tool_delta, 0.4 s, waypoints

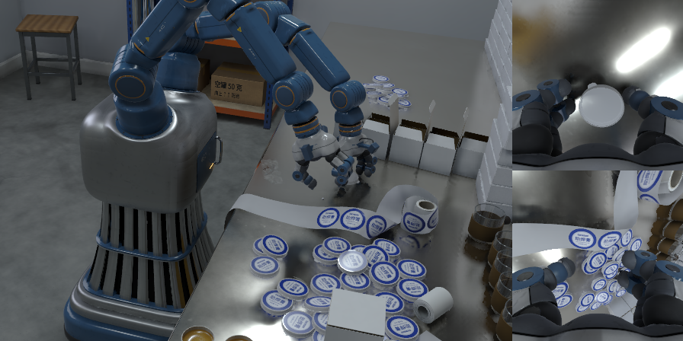R 203 671 1168, 42 88 -20, 80 -47 -38, 53, tips 0 -38 110, 15 37 111, -15 37 111. L 315 780 1394, 19 97 -15, -74 5 -67, 60, tips 0 42 113, 15 -41 114, -15 -41 114. Camera 803, 3 49 87, 100 -6 0

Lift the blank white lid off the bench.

R500500500500500500499t500500499i500500501m500500501 L475503492492473499511t500506503i500495503m500495503
